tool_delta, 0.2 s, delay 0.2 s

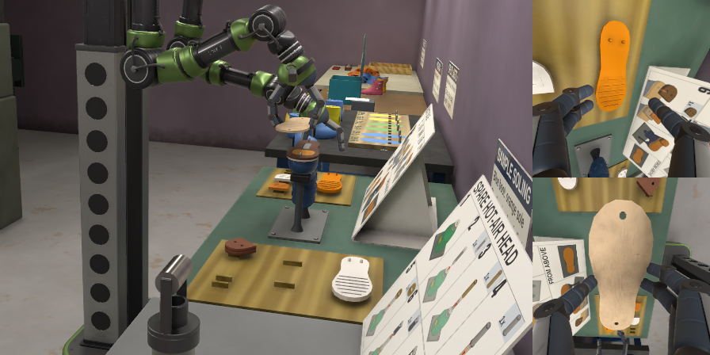R 81 274 1477, 2 100 -2, -100 2 8, 61, tips 0 -41 145, 12 41 146, -12 33 146. L 201 431 1857, 38 91 -18, 90 -41 -15, 76, tips 0 47 146, 12 -46 147, -12 -46 147. Base. Camera 1305, 1 27 96, 100 -5 0

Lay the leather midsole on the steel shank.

R465501531496498495485t500511499i500492499m500491498 L500500500500500500501t500500500i500499500m500499500 B500500500
